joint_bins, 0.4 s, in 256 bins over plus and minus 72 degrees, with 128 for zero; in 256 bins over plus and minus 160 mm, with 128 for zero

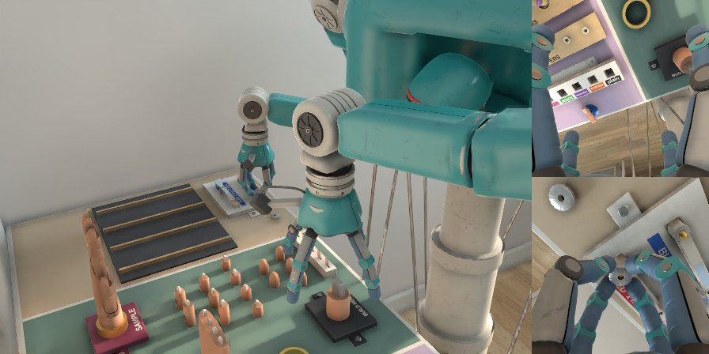R joints -34 -3 47 126 24 -102 53, 42 -494 36, 1 1 -100, -19 -98 -1, 16, tips 0 -14 123, 15 0 123, 0 15 123, -15 0 123. L joints 85 14 -81 94 -97 82 6, 350 -46 211, 0 0 -100, 0 -100 0, 126, tips 0 73 123, 73 0 123, 0 -73 123, -73 0 123. Torso joints 574. Base. Camera 817 310 666, -62 -62 -47, -69 72 -4

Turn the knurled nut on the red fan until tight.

128 128 128 128 128 128 128 40 128 124 129 134 128 130 128 133 130 122 128 130 128 128 128 128 128 128 128 255 128 128 128 128 128 128 128 128 128 128 128 128 128 128 128 128
